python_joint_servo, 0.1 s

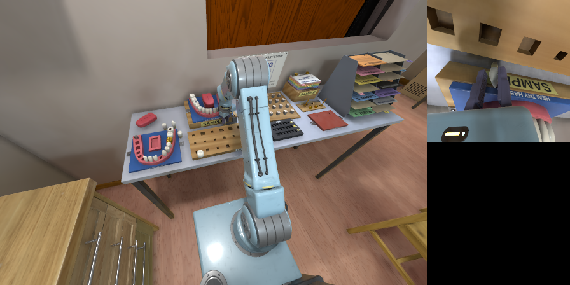R joints 2 41 -5 93 -10 53 -51, 613 -52 951, 0 0 -100, -47 88 0, 21. Torso joints 552. Base. Head -14 51. Camera 14 166 1534, 61 -16 -78, -25 -97 0
arm.servo_j([0.039, 0.722, -0.083, 1.625, -0.167, 0.929, -0.888])
arm.gripper.move(0.021)
torso.move(0.552)
base.move(0.000, 0.000, 0.000)
head.move(-0.251, 0.890)

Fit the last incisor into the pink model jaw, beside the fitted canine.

arm.gripper.move(0.010)
